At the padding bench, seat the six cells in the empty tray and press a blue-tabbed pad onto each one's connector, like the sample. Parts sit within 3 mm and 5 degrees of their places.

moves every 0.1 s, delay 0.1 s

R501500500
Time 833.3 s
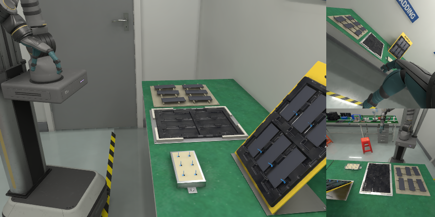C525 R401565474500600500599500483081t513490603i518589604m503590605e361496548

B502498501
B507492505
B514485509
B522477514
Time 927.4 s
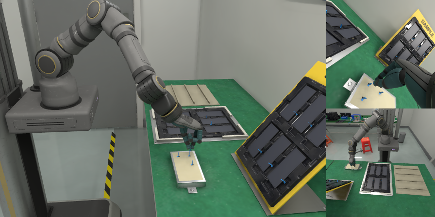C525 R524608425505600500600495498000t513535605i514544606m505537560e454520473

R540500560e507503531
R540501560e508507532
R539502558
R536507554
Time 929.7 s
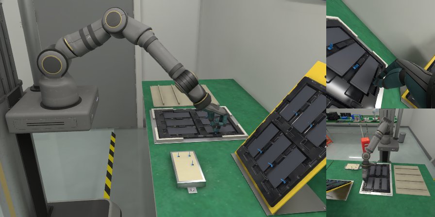C525 R550616464506600499600494499000t513535605i514544606m505537560e462529491

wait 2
Rt501502499i500498499
Rt500499500i500499500
Ri500501500
Rt500498500i500502500
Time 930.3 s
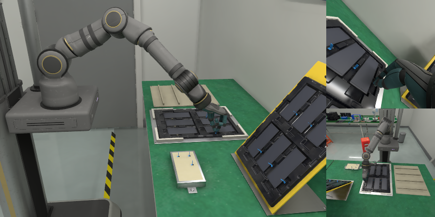C525 R550616464506600499600494499000t513535605i514545606m505537560e462529491

Rt500498500i500502500
Rt500497500i500504500
Rt500492499i499511499m500500501
Rt500494500i498512499m500500502
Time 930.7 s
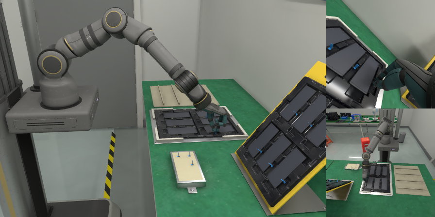C525 R550616464506600499600494499000t512532605i514544606m505537560e462529491

Ri498506499
Rt500499500i499502500
R500497500i500498500m500500501
R500493500
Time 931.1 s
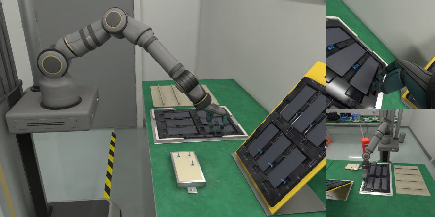C525 R550616464506600499600494499006t512526605i513553605m505537561e462529491

R500489498i500499500
R500487496
R500487493
R501488491
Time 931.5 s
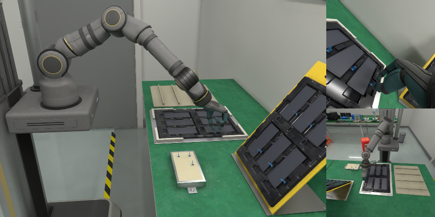C525 R550613464506600499600494499005t513527605i513552605m505537562e461528492

R501491492
R501494495
hold
hold
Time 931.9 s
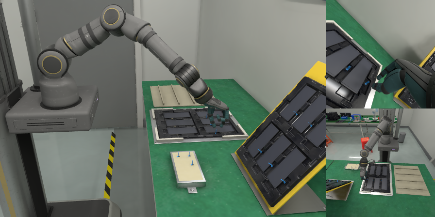C525 R550610461506600500600494499005t513527605i513552606m505537562e460527491

hold
hold
R497497494
R492494486
R484493471
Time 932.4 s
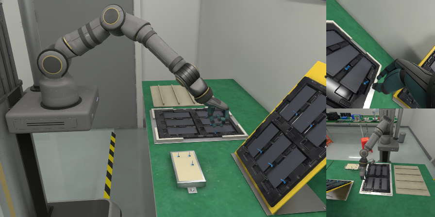C525 R549609460506600499600494499005t513527605i513552606m505537562e460527491

R477495458e495492483
R470497445
R466499436500501501500
R463499431
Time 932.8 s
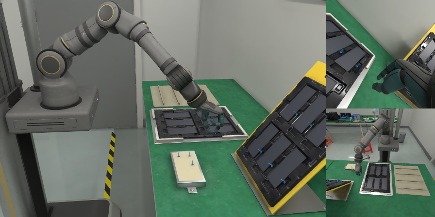C525 R541608445506600499600494499005t513527605i513552606m505537562e459524485

R462500431
R465500437
R469500445
R478500459
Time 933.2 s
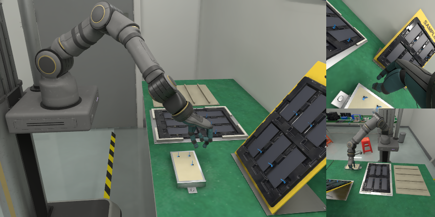C525 R529608422505600500600495498005t513527605i513552606m505537562e457523473

R485500472500501500500
R493500486
R497499494e502502499
hold
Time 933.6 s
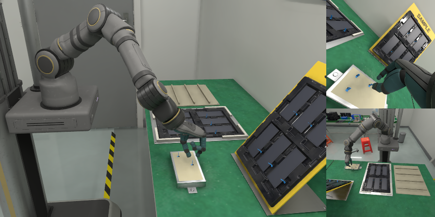C525 R523608412505600500600495497005t513527605i513552606m505537562e456525467

hold
R500500500500500500500
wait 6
R500507500t500506500i501494500
R500514500
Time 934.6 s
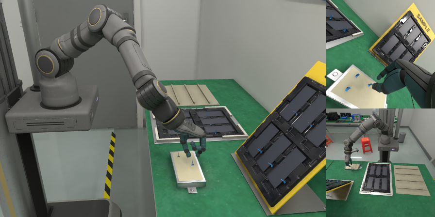C525 R523608412505600500600495497005t513527605i513552606m505537562e456525467

R500517500t500506500i501494500
R500514500t500506499i501494499
R500508501t500503499i500497499
Rt500503499i500497499m500500499
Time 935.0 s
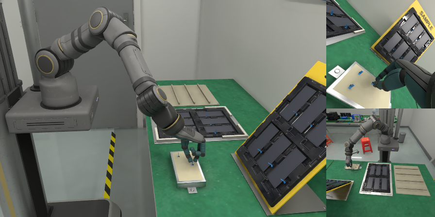C525 R523612412505600500600495497000t513533605i514545606m505537562e457527466

Rm500500498
hold
Rm500500498
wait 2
R500494500
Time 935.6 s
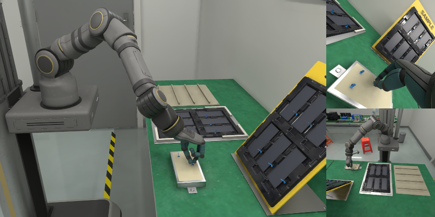C525 R523613412505600500600495497000t512534604i514544605m505537559e457528466

R500489501
R499486506
R498487515
R496490531
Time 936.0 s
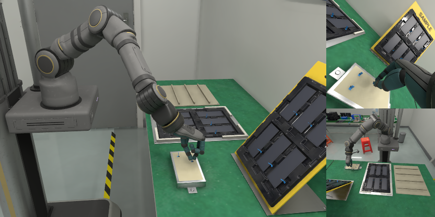C525 R523610413505600500600495497000t512534604i514544605m505537559e457526467

R494493545
R492496561e484471532
R490498569e480471534
R488499574e476472533
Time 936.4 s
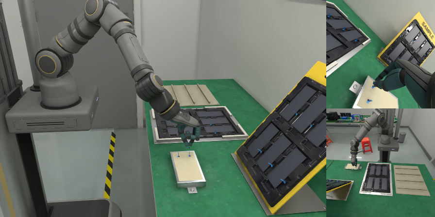C525 R521608430506600500600494497000t512534604i514544605m505537559e453517475

R488500576
R488500576
R489501576
R489501576
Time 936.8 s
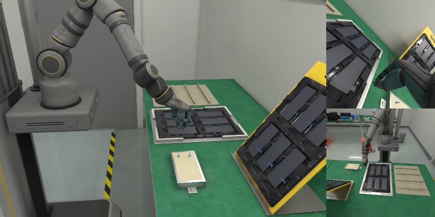C525 R517607456506600499600494497000t512534604i514544605m505537559e443508485

R489503575
R489507569
R490512560
R493513545
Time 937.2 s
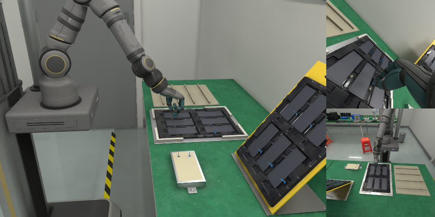C525 R513609482505600499600495497000t512534604i514544605m505537559e436504495

R496511530
R499507515
R500504506
hold
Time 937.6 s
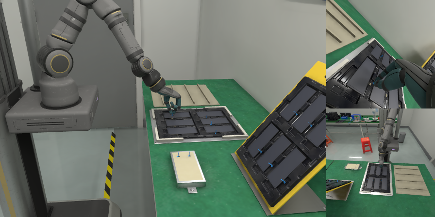C525 R511613492505600499600495497000t512534604i514544605m505537559e435506504

hold
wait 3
R500504499500499500500
R500508499501498500500
R500509499
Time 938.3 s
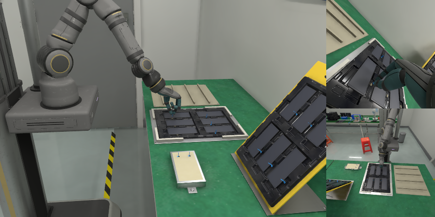C525 R511614492505600500600495498000t512534604i514544605m505537559e436506505

R500508500
R500505500
hold
hold
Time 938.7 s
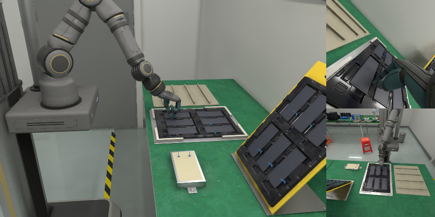C525 R511616492505600501600495499000t512534604i514544605m505537559e438508506

hold
hold
R501499500t501501500i500499500
Rt500499500i500499500
Ri500501500
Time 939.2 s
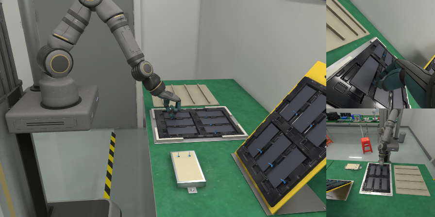C525 R511616492505600501600495499000t512534605i514545605m505537559e438508506

R500500499t500498500i500502500
Rt500498500i500503500
Rt500497500i499504500
Rt500495500i499505500m500500501
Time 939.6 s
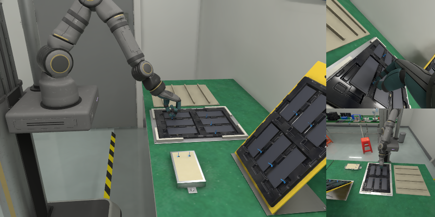C525 R511616492505600501600495499000t512532605i514546605m505537559e438508506

Ri499505500m500500502
Rt501497500
hold
R501498500m500500501
R501495500
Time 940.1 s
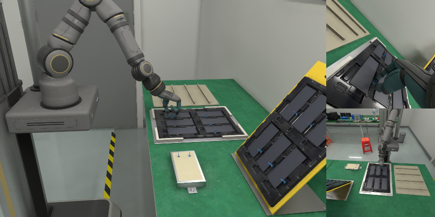C525 R511616492505600501600495499004t512527605i513551605m505537561e438508506

R500491500
R500488499
R500486495
R501483489
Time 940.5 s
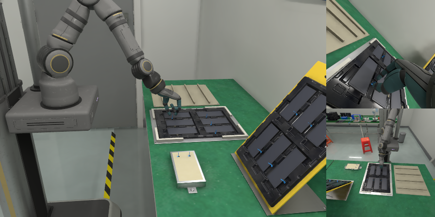C525 R511614492505600501600495499004t513527604i513552605m505537562e436507505

R501484476
R502488460
R502493444e504497468
R503497431e510502469
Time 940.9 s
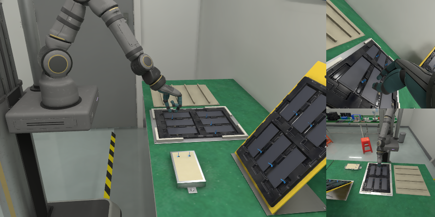C525 R511608485505600501600495499004t513527604i513552605m505537562e434503497

R502498423500501500500e515506471
R502500420
R502500420
R503500420
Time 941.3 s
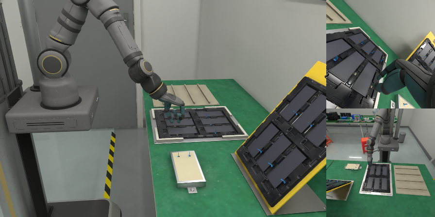C525 R512607460506600501600494498004t513527604i513552605m505537562e439505487

R502500424
R502500430
R501500444
R501500460
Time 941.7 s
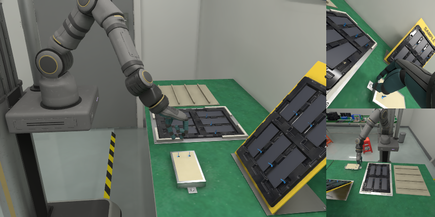C525 R513607433505600501600495498004t513527604i513552605m505537562e447512477

R501500477
hold
R501499497
hold
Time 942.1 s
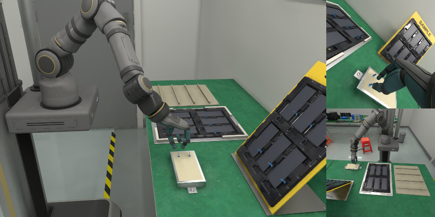C525 R514608422505600501600495498004t513527604i513552605m505537562e450516472

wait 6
R501500501
hold
hold
R500500500
